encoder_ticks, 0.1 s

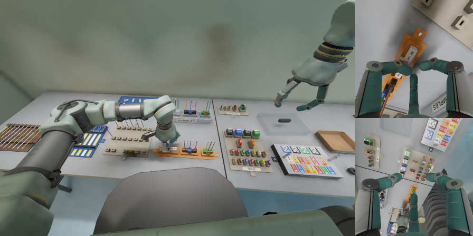R joints 137 70 -119 106 -117 127 10, 393 -427 289, 0 0 -100, -93 36 0, 58, tips 0 -37 146, 32 19 147, -32 18 147. L joints 77 17 -90 109 -138 111 107, 409 13 41, -1 0 -100, 63 77 -1, 20, tips 0 20 132, 11 -6 123, -17 -10 133. Torso joints 317. Base. Camera 100 -9 570, 67 -6 -74, -9 -100 0
3609,2844,699,3253,722,3496,2161,58,0,-37,146,32,19,147,-32,18,147,2925,2239,1029,3284,476,3306,3261,20,0,20,132,11,-6,123,-17,-10,133,317,0,0,2048

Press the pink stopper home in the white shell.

3607,2842,699,3248,723,3495,2160,58,0,-37,146,32,19,147,-31,18,146,2912,2240,1020,3279,462,3293,3263,28,0,20,132,22,-13,138,-17,-10,133,316,0,0,2048
